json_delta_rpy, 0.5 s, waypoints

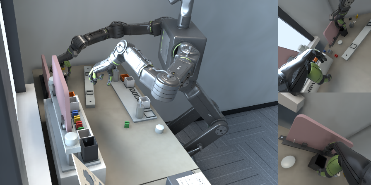R 651 -91 98, 0 0 -100, 100 -5 0, 59, tips 15 10 124, 24 84 125, 6 84 125, -10 40 66, -21 39 59. L 429 190 215, 0 1 -100, -97 25 0, 49, tips 15 -15 124, 24 -79 125, 6 -79 125, -10 -40 66, -21 -39 59. Base. Camera 450 1314 879, -15 -83 -53, -99 12 10

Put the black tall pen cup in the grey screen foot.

{"right": {"position": {"x": -0.3, "y": -0.7, "z": -30.6}, "grip": 0.52, "thumb": {"thumb_x": 0.0, "thumb_y": 5.0, "thumb_z": 0.0}, "index": {"index_x": 0.0, "index_y": -5.0, "index_z": 0.0}, "middle": {"middle_x": 0.0, "middle_y": -5.0, "middle_z": 0.0}, "ring": {"ring_x": -0.1, "ring_y": 0.0, "ring_z": -0.1}, "little": {"little_x": 0.4, "little_y": 0.0, "little_z": 0.0}}, "left": {"position": {"x": 0.1, "y": 0.0, "z": -0.1}, "rotation": {"roll": 0.0, "pitch": -0.1, "yaw": 0.0}, "thumb": {"thumb_x": 0.0, "thumb_y": -0.3, "thumb_z": 0.0}, "index": {"index_x": 0.0, "index_y": 0.5, "index_z": 0.2}, "middle": {"middle_x": -0.1, "middle_y": 0.0, "middle_z": -0.1}, "ring": {"ring_x": 0.0, "ring_y": 0.0, "ring_z": 0.2}, "little": {"little_x": 0.3, "little_y": -0.1, "little_z": -0.4}}, "base": {"forward": -0.3, "left": 0.0, "turn_left": 0.0}}
